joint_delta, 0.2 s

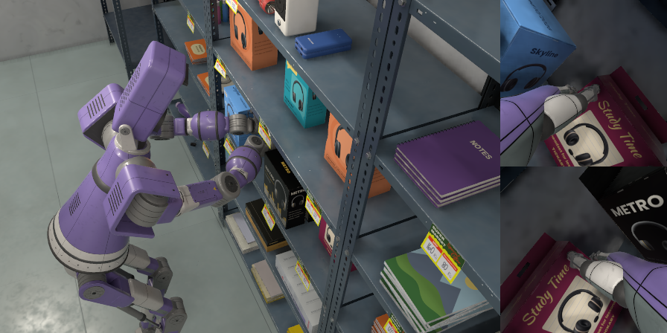R joints 81 -16 -68 38 -24 -45 173, 714 174 126, 70 67 -26, 63 -75 -23, 36, tips 68 88 87, 33 135 105, 6 142 113, -21 136 107. L joints 59 34 -35 81 10 -28 129, 710 204 129, 69 -68 -25, -64 -73 23, 36, tips 69 -88 86, 32 -135 106, 5 -143 113, -22 -136 106. Torso joints 434. Base. Camera -29 -1147 1467, 27 65 -71, 92 -39 0

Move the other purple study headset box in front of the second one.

R500506504520510499487497t500500500i499495504m500498501r500495503 L505500497505507498497496t500500500i500506504m500503502r501505504 B500500500
